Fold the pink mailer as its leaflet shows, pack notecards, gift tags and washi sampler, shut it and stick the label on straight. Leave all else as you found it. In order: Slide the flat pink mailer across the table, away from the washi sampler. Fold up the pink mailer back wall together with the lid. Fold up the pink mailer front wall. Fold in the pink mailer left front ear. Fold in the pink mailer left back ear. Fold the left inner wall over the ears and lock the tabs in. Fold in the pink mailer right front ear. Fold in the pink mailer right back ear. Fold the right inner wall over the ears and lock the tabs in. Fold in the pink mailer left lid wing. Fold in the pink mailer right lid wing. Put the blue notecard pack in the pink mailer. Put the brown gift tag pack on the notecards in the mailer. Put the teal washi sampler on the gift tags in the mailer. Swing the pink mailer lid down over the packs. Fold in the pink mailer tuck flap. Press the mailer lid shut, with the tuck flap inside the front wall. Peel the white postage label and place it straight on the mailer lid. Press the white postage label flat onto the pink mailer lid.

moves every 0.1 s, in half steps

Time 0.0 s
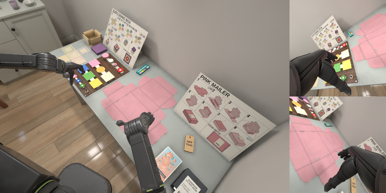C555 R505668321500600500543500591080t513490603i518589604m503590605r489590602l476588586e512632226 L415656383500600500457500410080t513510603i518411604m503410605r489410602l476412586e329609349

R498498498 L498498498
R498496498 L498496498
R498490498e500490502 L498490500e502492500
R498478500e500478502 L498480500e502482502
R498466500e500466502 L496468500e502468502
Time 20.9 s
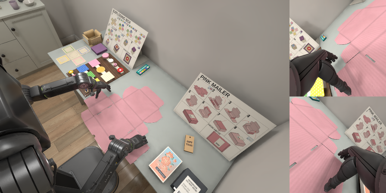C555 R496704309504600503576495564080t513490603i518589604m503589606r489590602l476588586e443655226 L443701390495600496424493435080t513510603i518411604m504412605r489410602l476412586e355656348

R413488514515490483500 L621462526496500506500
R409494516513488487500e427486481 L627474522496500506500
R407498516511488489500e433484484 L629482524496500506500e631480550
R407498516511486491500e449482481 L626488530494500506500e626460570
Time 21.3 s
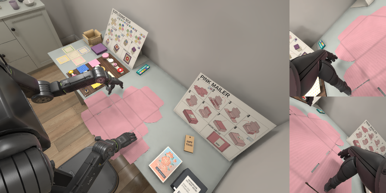C555 R481703312512599511571484569080t513490603i518589604m503590606r489590602l476588586e431653223 L464697395491599492424488436080t513510603i518411604m504411605r489410602l476412586e377656356

R407500516511486491500e461482479 L624496542494500508500e621438588
R413502516511484491500e473484478 L617504554494500508500e625420588
R425514515508486493500e485488483 L606514559494500508500e628412568
R441524512508488495500e486492493 L592524558494498508500
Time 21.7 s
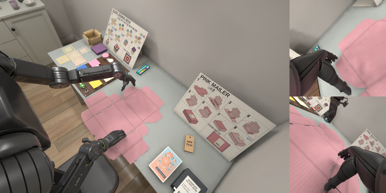C555 R467704315516597517564476573080t513490603i518589604m503590606r489590602l476588586e425650219 L483699403485598488425480437080t513510603i518411604m504411605r489410602l476412586e398644370

R464528506506492496500e494498500 L567538542496498506500
R482526501e502502500 L541546523
R492524499e514504501 L516538507500500500500
R496522500e518506503 L504522500
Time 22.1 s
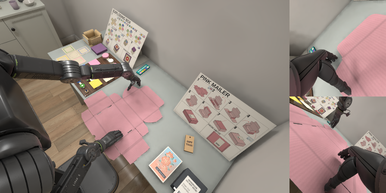C555 R464708315517597520562474574080t512490603i518589604m503590606r489590602l476588586e425650219 L491705407482597485426477437080t513510603i518411604m504411605r489410602l476412586e415633370

R498516500
hold
hold
hold
Rt502499500
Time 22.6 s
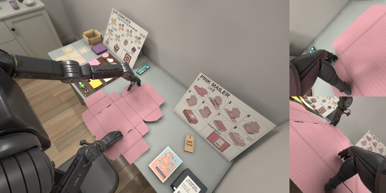C555 R464710315516597520562474574080t512490603i518589604m503590606r489590602l476588586e426650219 L491706407483598486426478437080t513511603i518411604m504411605r489410602l476412586e416633370

hold
L496500500
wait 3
Rt502499500 Lt500504499i500503501m500506500r500506500l500505503
Lt499511495i500504501m500517501r500513502l500511505
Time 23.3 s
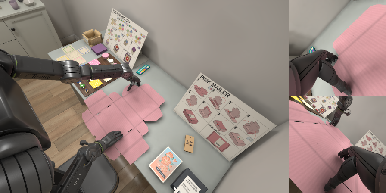C555 R464710315516597520562474574080t512490603i518589604m503590606r489590602l476588586e426651219 L490706407483598486426478437080t513512603i518412605m504413605r490413602l476414587e416633370

Lt499514494i501517504m499517501r499517502l497515506
Rt502499500 Li501517503m498513501r497517501l497516505
Rt502499500 Lt499506496i501517502m499517497r498517500l498516503
Li500516500m500516497r500517498l499516502
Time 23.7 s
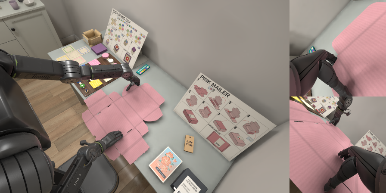C555 R464710315516597520562474574080t513489603i518589604m503590606r489590602l476588586e426650219 L490706408483598486426478437077t512523597i519431608m502435605r487434604l473434593e416633370

Lt499504497i499514499m501515497r501516497l501515500
Li499512498m501512497r502516496l503514499
Li499509498m501512497r502515495l505513498
Li500508498m501512497r502513495l504510497
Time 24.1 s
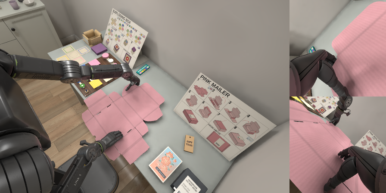C555 R464710315516597520562474574080t513489603i518589604m503590606r489590602l476588586e426650219 L490706408483598486426478437065t511526595i518445606m503451601r489454599l477452592e416633370

Li500509497m501511497r502512495l503507497
Li500509496m500510496
Ll502504497
Rt500501500 Li500500499
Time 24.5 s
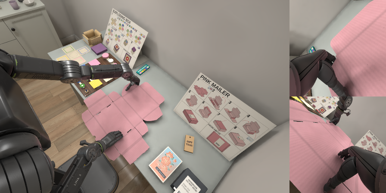C555 R464710315516597520562474574080t514488603i518589604m503590606r489590602l476588586e426650219 L490706408483598486426478437055t511526595i518455602m503462598r491463595l479458589e416633370

R510482499496498502500 Li499493503
R530450496490496507500 Li500493503
R559434488481488513500 Ll501501499
R588446472477480519500t499500500 Ll501502499
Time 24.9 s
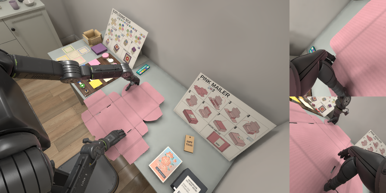C555 R470703314512598514560482578080t514489603i518589604m503590606r489590602l476588586e435651217 L490706408483598486426478437058t511526595i518448605m503462597r491464595l480459587e416633370

R609468459477476519500 Ll501502499
R622484448479476517500
R622500448483482511500
R617522451 Ll499499500
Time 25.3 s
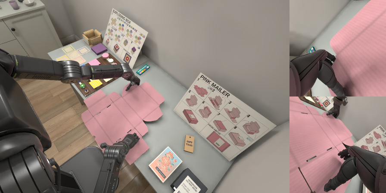C555 R490701306502600503551497586080t513489603i518589604m503590606r489590602l476588586e463645212 L491706407483598486426478437058t511526595i518448605m503462597r491464595l481461587e416633370

R590540464 Ll499498501
R555548479 Ll498497501
R521548491500500500500 Ll500499501
R504550498
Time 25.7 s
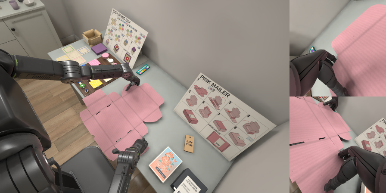C555 R499709303501600502550498587080t513489603i518589604m503590606r489590602l476588586e470642212 L491706407483598486426478437058t511526596i518448605m503462597r491464595l479458588e416633370

R498542498 L492482495502502496500l502502499
R496528498 L483452487505504492500l502503498
L473424478509508487500l502504498
Rt501502501m500501501 L464406472513512481500i500501500l501504498
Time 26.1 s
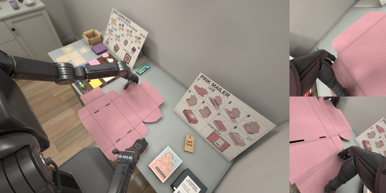C555 R499710303502600503550496587080t511487602i518589604m503588604r489590602l476588586e470643213 L488698406488599490423484438059t511526595i518446606m503462597r491464595l481461587e408638371

Rt502503501 L456398463517516477500i500504500
R496526494t503504502m500502502 L449400457518522475500i500506499l499500500
Rt504505502m499503502 L443408450516526475500i500508499l498498501
Rt505506502 L437420448514530477500i500510498l496495503
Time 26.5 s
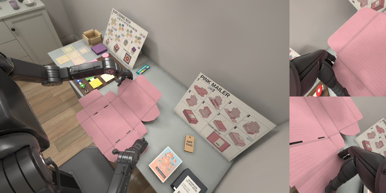C555 R499710303503600503549496587080t509487602i518589604m505588604r489590602l476588586e470643213 L480682399502600501415502447058t511526595i518448606m503462597r491464595l480461587e388645373

Rm498503502 L431430444511534479500i500509497l497494503e385504519
Rt506506502m498503502 L424440437507536480500m501501500l500498501e382494521
Rt507507503m498503502 L418448433505538484500i500500499l502501499
Rt508507503m497503502 L412460428503540484500i500493501
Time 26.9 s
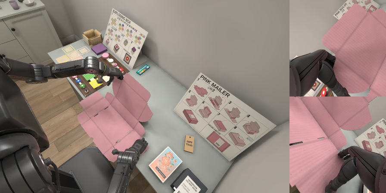C555 R499710303503600503549496587080t509488602i518589604m504589605r489590602l476588586e470643213 L467671389514599506407515466055t511526595i518454603m504462598r491464595l480458588e369645376

L410472428503540486500i499487502m500502499l501502499
Rt509507502m497503502 L410488428501542490500i499488502m500503497
Rt509507502 L414504432500542494500i500497501m500504496
Rm497503501 L420520437498544500500i501503500m500504496
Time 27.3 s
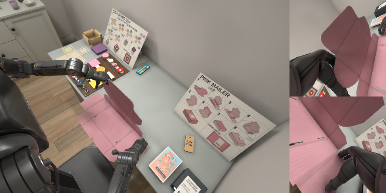C555 R499710303503600503549496587080t510489603i518589604m504590606r489590602l476588586e470643213 L452669377521598503403521489060t511526595i517443606m504463596r491464595l480459588e349640377

Rt510507502 L425532443498544502500m500504497
Rt510508502m496503501 L433544450498546504500i500503500m500502499
Rt511508502 L445548458498542504500m500501501
L466536474m500499503
